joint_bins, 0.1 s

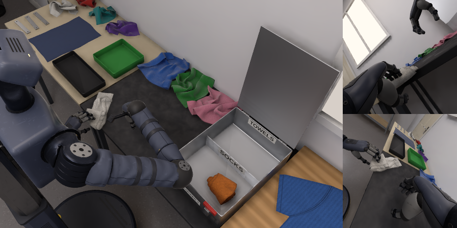R joints 57 33 -82 115 54 -56 11, 405 19 914, 0 0 -100, 33 94 0, 50, tips 15 14 124, 21 80 125, 4 79 125, -13 80 121, -28 82 109. L joints -24 43 -56 103 -101 -73 127, 296 219 795, 79 6 -61, -61 -4 -79, 51, tips 15 -15 124, 21 -80 125, 4 -81 125, -13 -81 122, -28 -80 109. Torso joints 763. Base. Camera -26 -738 2062, 41 46 -79, 73 -68 -1

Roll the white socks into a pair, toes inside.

128 128 128 128 128 128 128 134 128 128 128 128 128 128 128 128 128 128 128 128 128 128 128 128 128 128 129 129 129 127 79 128 125 128 128 131 128 128 131 128 128 131 128 128 132 128 128 128 128 128
